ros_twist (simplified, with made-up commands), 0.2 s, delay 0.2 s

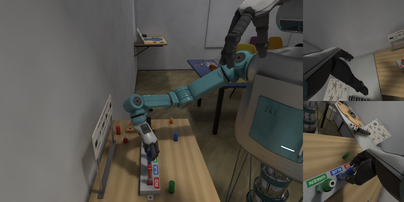R 511 -287 923, 0 -1 -100, 0 100 -1, 33, tips 15 23 124, 24 71 125, 6 71 125. L 472 27 1383, 0 0 -100, -100 0 0, 96, tips 15 12 123, 21 -106 124, 4 -106 125. Base. Camera 834 252 1465, -48 -77 -43, -85 53 -1

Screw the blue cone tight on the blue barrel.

right_twist: {linear: {x: -0.001, y: -0.003, z: 0.000}, angular: {x: 0.00, y: 0.01, z: 0.15}}
right_gripper: {position: 0.033}
right_thumb: {thumb_x: 0.000, thumb_y: 0.000, thumb_z: 0.000}
right_index: {index_x: 0.000, index_y: 0.000, index_z: 0.000}
right_middle: {middle_x: 0.000, middle_y: 0.000, middle_z: 0.000}
left_twist: {linear: {x: 0.000, y: 0.000, z: 0.000}, angular: {x: 0.00, y: 0.00, z: 0.00}}
left_gripper: {position: 0.096}
left_thumb: {thumb_x: 0.000, thumb_y: 0.000, thumb_z: 0.000}
left_index: {index_x: 0.000, index_y: 0.000, index_z: 0.000}
left_middle: {middle_x: 0.000, middle_y: 0.000, middle_z: 0.000}
cmd_vel: {linear: {x: 0.000, y: 0.000}, angular: {z: 0.00}}
